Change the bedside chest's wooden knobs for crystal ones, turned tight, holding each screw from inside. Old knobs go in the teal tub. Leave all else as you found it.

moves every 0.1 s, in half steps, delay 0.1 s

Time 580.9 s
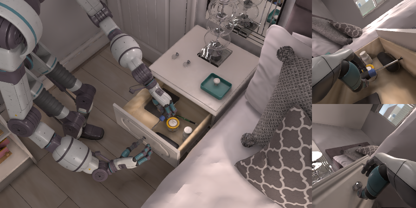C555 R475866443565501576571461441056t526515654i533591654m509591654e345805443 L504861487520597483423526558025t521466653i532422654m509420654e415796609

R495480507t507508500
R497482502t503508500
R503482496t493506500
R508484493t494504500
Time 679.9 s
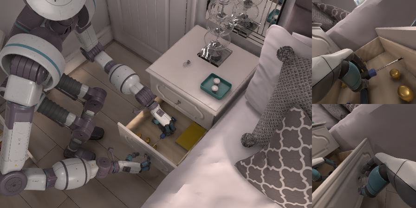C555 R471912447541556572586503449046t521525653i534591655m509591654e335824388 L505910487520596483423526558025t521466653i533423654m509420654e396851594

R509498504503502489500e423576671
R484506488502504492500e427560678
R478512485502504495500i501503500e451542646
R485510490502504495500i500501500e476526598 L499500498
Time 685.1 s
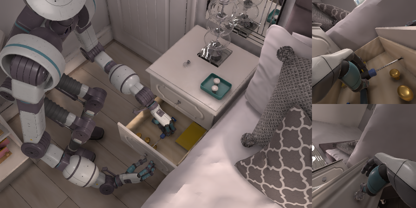C555 R479911439565500576570462440036t516535652i534591655m509591654e347850437 L505910487520597483423526558025t521466653i533423654m509420654e396851594

R498520501t502491501
R492518507t504491501
R490516510t505491502
R485508515t506490502
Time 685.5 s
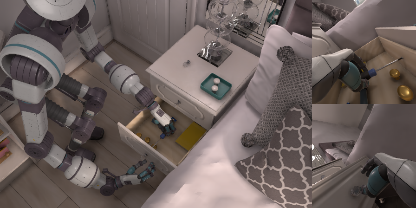C555 R477915440565501576570462440042t516529652i534591655m509591654e350851438 L505910487520597483423526558025t521466653i533423654m509420654e396851594

R483502519t507490502
R483494519t508491502
R488484516t510494501
R492478511t510499501
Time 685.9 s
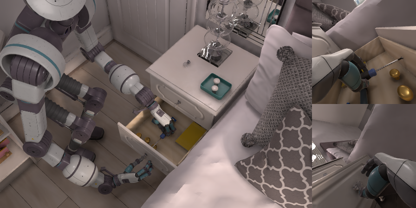C555 R474914443565501576570462440056t520516654i534591655m509591654e346850440 L505910487520597483423526558025t521466653i533423654m509420654e396851594

R496476505t509504500e479496507
R503478498t505507500e487498505
R508482493t502509499
R512486489t500510499
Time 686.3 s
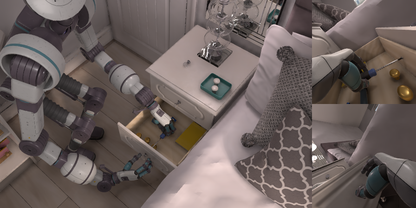C555 R475909443565501576570462440054t528518654i534591655m509591654e342850440 L505910487520597483423526558025t521466653i533423654m509420654e396851594

R515492485t497511499
R516500484t495511499
R516508484500500500500t493509499
R514516488t491505499 Li497518493
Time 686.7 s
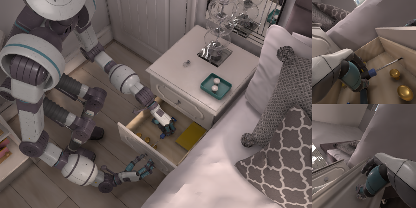C555 R478908440565500576570463440041t529530653i534591655m509591654e344850438 L505910487520597483423526558025t521466653i533423654m509420654e396851594

R510522492t490500500
R503524498t491496500
R497526504t492493501
R493522508t495490501
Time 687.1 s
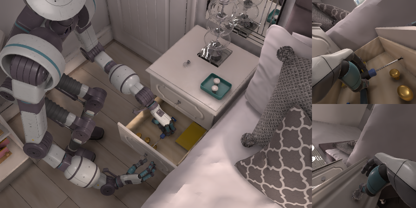C555 R479913439565500576570462440037t519534652i534591655m509591654e349851438 L505910487520597483423526558025t521466653i533423654m509420654e396851594

R489518513t498489501
R484510516t501489501
R482504517t504489502
R484496516t507491502
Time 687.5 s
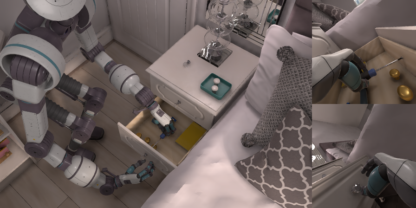C555 R476915441565501576570462440047t513525652i534591655m509591654e348851439 L505910487520597483423526558025t521466653i533423654m509420654e396851594

R485488515t509494501
R490482510t510498501
R496478505t510503500
R503478498t507506500
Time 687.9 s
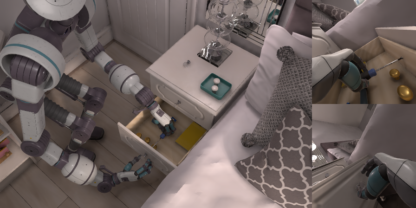C555 R474911444565501576571462440057t523515654i534591655m509591654e343850440 L505910487520597483423526558025t521466653i533423654m509420654e396851594

R508480493t505509500
R512486489t502511499
R516492487t499512499
R516500484t496512499
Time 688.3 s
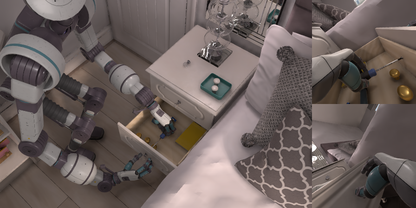C555 R476908442565500576571462440051t529520654i534591655m509591654e343850439 L505910487520597483423526558025t521466653i533423654m509420654e396851594

R516508484t493510499
R514516488t491506499 L498500497
R510522492t490501500
R503526498t491496500
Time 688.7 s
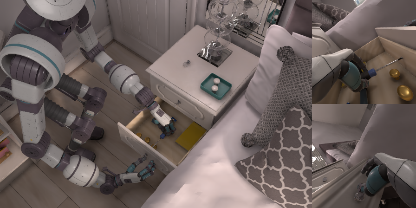C555 R479911439565500576570463440037t523535652i534591655m509591654e347850437 L505910487520597483423526558025t521466653i533423654m509420654e396851594

R497526504t493493501
R497520506t495490501
Rt498489501
Rt501489501
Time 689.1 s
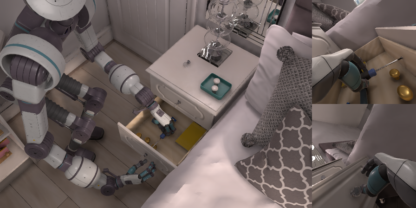C555 R479914439565500576570462440041t516531652i534591655m509591654e350851437 L505910487520597483423526558025t521466653i533423654m509420654e396851594

Rt503490501
Rt505490502
Rt507490502
Rt508491502
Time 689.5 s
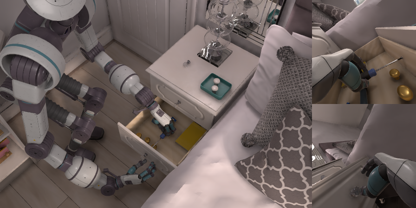C555 R479914439565501576570462440046t514525653i534591655m509591654e350851437 L505910487520597483423526558025t521466653i533423654m509420654e396851594

Rt510492501 L498498497
Rt511493501
R493502508t512495501e495500512
R487508514t513495501
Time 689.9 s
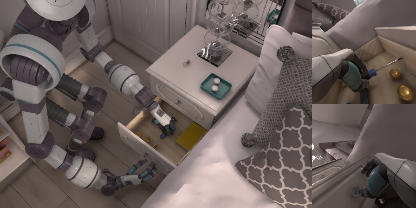C555 R479914439565501576570461440048t516523653i534591655m509591654e350851438 L505910487520597483423526558025t521466653i533423654m509420654e396851594

R482506517t514496501
R480500518t514496501
R482490517t515497500
R487484514t515502500
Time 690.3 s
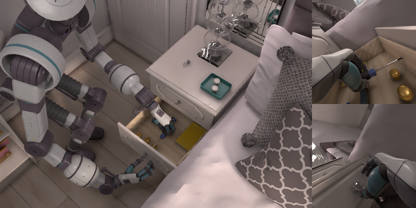C555 R475914443565501576570462440057t526514654i534591655m509591654e347851440 L505910487520597483423526558025t521466653i533423654m509420654e396851594

R493480508t510507499
R497480504t504510500
R503480496t501509500
R505482493t499508500
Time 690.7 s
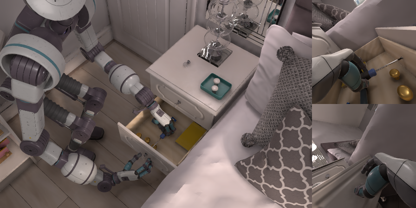C555 R475910443565501576571462440049t533522654i534591655m509591654e343850440 L505910487520597483423526558025t521466653i533423654m509420654e396851594

R510488490t497506499
R516494487t495505499
R516500487t494503500
R514506488t492502500
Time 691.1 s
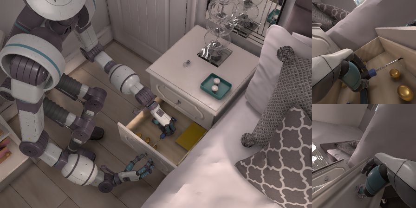C555 R477908441565500576571462440044t531528653i534591655m509591654e344850438 L505910487520597483423526558025t521466653i533423654m509420654e396851594

R513514490t490500500
R510520494t488497500
R503526501t488494500
R497526506t491491500
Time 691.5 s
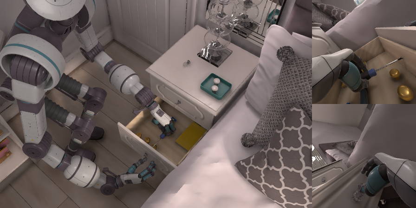C555 R479912439565500576571463440038t521533652i534591655m509591654e348851437 L505910487520597483423526558025t521466653i533423654m509420654e396851594

R492520511t495489501
R487516514t499489501 L499498498
R485508518t502490501
R483502519t504492501 L498498497
